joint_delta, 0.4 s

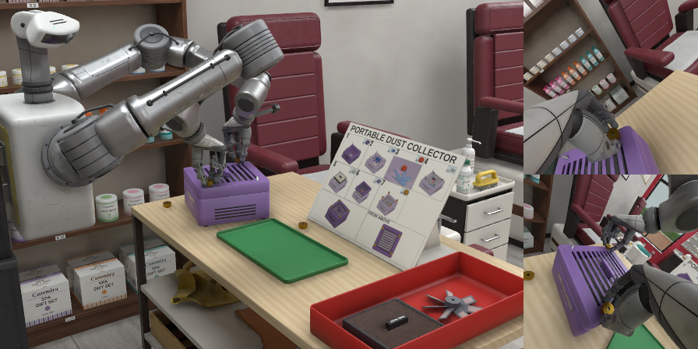R joints 114 43 -98 123 -114 62 -82, 480 7 136, 0 0 -100, 96 30 0, 18, tips 16 33 134, 26 67 135, 6 67 135, -11 45 61. L joints 109 35 -112 72 -82 95 -44, 664 146 136, 0 0 -100, -7 -100 0, 18, tips 16 -33 134, 25 -67 135, 6 -68 135, -11 -47 60. Torso joints 645. Base. Camera -277 -1427 669, 52 80 -31, 84 -55 -1

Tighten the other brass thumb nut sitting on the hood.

R519408505440592675756485t500513496i499495498m500495498r500501500 L460455496341625613671503t500502500i500499500m500499500r500500500 B500500500
